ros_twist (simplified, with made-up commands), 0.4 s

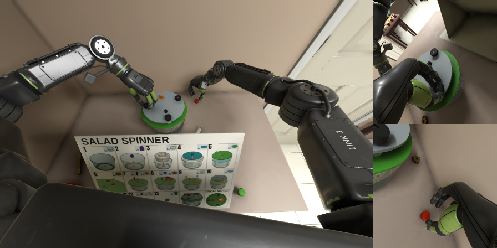R 621 38 45, 0 0 -100, 54 84 0, 35, tips 15 22 125, 24 72 126, 6 72 125, -10 40 66, -21 39 60. L 440 230 145, 1 0 -100, 16 99 0, 18, tips 16 -30 125, 24 -64 125, 6 -62 125, -10 -43 56, -22 -42 51. Base. Head 9 56. Camera 94 13 560, 55 8 -83, 15 -99 0

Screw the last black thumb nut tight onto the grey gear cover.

right_twist: {linear: {x: 0.000, y: 0.000, z: 0.000}, angular: {x: 0.00, y: 0.00, z: 0.00}}
right_gripper: {position: 0.035}
right_thumb: {thumb_x: 0.000, thumb_y: 0.000, thumb_z: 0.000}
right_index: {index_x: 0.000, index_y: 0.000, index_z: 0.000}
right_middle: {middle_x: 0.000, middle_y: 0.000, middle_z: 0.000}
right_ring: {ring_x: 0.000, ring_y: 0.000, ring_z: 0.000}
right_little: {little_x: 0.000, little_y: 0.000, little_z: 0.000}
left_twist: {linear: {x: 0.003, y: -0.005, z: 0.014}, angular: {x: 0.00, y: 0.00, z: 0.00}}
left_gripper: {position: 0.003}
left_thumb: {thumb_x: 0.001, thumb_y: -0.002, thumb_z: 0.000}
left_index: {index_x: 0.000, index_y: 0.000, index_z: 0.000}
left_middle: {middle_x: 0.000, middle_y: 0.000, middle_z: 0.000}
left_ring: {ring_x: 0.000, ring_y: 0.000, ring_z: 0.000}
left_little: {little_x: 0.000, little_y: 0.000, little_z: 0.000}
cmd_vel: {linear: {x: 0.000, y: 0.000}, angular: {z: 0.000}}
head: {pan: 0.00, tilt: 0.00}
